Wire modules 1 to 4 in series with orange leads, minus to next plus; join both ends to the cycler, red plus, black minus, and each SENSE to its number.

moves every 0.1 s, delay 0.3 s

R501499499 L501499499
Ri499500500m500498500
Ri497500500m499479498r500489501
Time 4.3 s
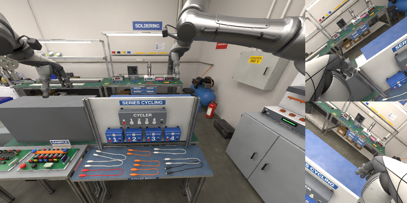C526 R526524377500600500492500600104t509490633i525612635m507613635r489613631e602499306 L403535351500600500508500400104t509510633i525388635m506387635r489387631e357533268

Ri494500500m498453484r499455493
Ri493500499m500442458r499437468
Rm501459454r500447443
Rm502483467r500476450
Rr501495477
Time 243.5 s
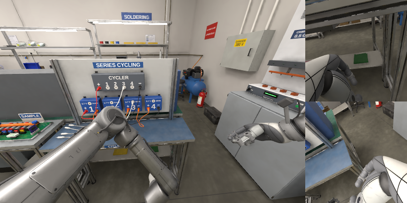C526 R579579323418558499534550580010t517532622i518570624m507547580r489544572e648528224 L515670331536592515539499408011t517468622i518430624m506453580r489456571e460560325

R499518499e500521502 L499518499e500520500
R499519498e500521502 L499519499e500521500
R499519498e500520502 L499519500e501521500
R499518499e500519502 L500519500e501520500
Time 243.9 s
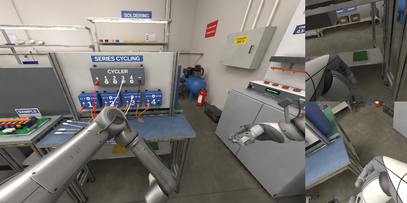C526 R579579323418558499534550580010t517532622i518570624m507547580r489544572e648528224 L515670331536592515539499408011t517468622i518430624m506453580r489456571e460560325

R499517500e500520502 L500518499e501520500
R499519499e500521502 L499519499e500521500
R499521499e501521502 L499520499e500522500
R499519499e500519502 L499519499e501521500
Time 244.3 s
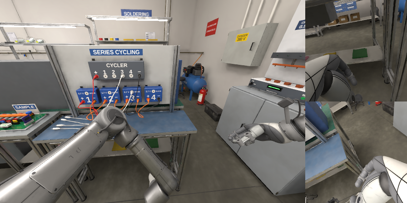C526 R579579323418558499534550580010t517532622i518570624m507547580r489544572e648527224 L515670331536592515539500408011t517468622i518430624m506453580r489456571e460559325

R499518499e500520502 L500519500e501520500
R499519499e500521502 L500519500e501521500
R499520499e500521502 L500520499e500522500
R499519499e500521502 L499519499e500521500
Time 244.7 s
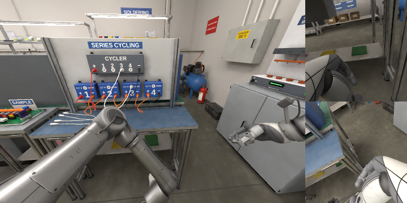C526 R579579323418558499534550580010t517532622i518570624m507547580r489544572e648527224 L515670331536592515539500408011t517468622i518430624m506453580r489456571e460559325

R500518499e500521501 L499519500e500520500
R500520499e500521502 L499521500e501522500
R499520499e500520502 L500520499e501522500
R499519499e500520502 L500519499e500521500
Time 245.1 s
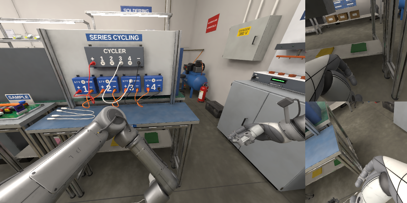C526 R579578323418558499534550580010t517532622i518570624m507547580r489544572e648527224 L515670331536592515539499408011t517468622i518430624m506453580r489456571e460559325

R499517499e500520502 L499517500e500519500
R499514499e500520501 L499515500e500517500
R499510499e500518501 L500510499e500513500
R500506499e500511502 L500506499
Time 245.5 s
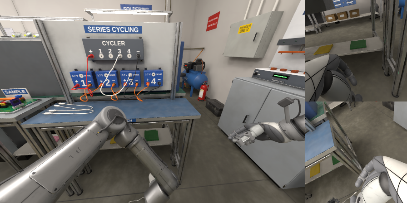C526 R579578323418558499534550580010t517532622i518570624m507547580r489544572e648527224 L515670331536592515539500408011t517468622i518430624m506453580r489456571e460559325

hold
R499500499
hold
hold
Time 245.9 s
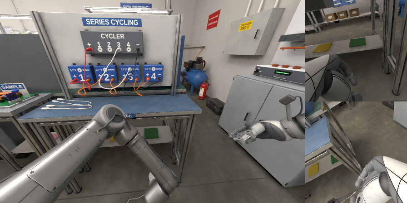C526 R579576323418558499534550580010t517532622i518570624m507547580r489544572e648527224 L515668331536592515539499408011t517468622i518430624m506453580r489456571e459557325

hold
R499501499 L500501500
R499504499e500505502 L500504500e501506500
R499508500e500510502 L499509500e500510500
R499513500e500515502 L499513499e500515500
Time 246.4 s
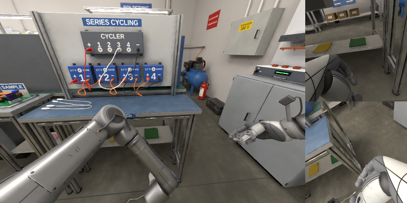C526 R579577323418558499534550580010t517532622i518570624m507547580r489544572e649527224 L515669331536592515539499408011t517468622i518430624m506453580r489456571e460558325

R499517499e500519501 L500517499e500519500
R500521499e500521501 L500521500e501523500
R500525499e500521502 L500525500e501526500
R499524499e500521502 L499525500e501526500
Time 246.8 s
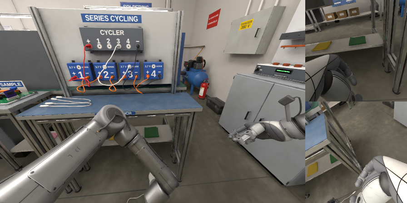C526 R579577323418558499534550580010t517532622i518570624m507547580r489544572e649526224 L515668331536592515539499408011t517468622i518430624m506453580r489456571e460557325

R499522499e500521502 L499523499e501524500
R500521499e501521502 L500520499e501522500
R500517499e501518502 L500517499e500519500
R499513500e500515502 L500514500e500516500
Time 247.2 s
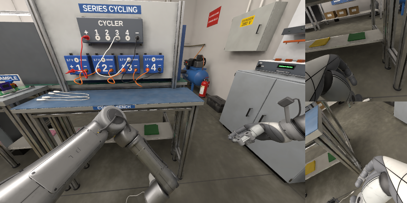C526 R579578323418558499534550580010t517532622i518570624m507547580r489544572e648525224 L515670331536592515539500408011t517468622i518430624m506453580r489456571e460558325

R499515499e500517502 L499515500e501517500
R499515499e500517501 L499515500e501517500
R499517499e500517502 L500517499e501519500
R499517499e500517502 L500517499e501519500
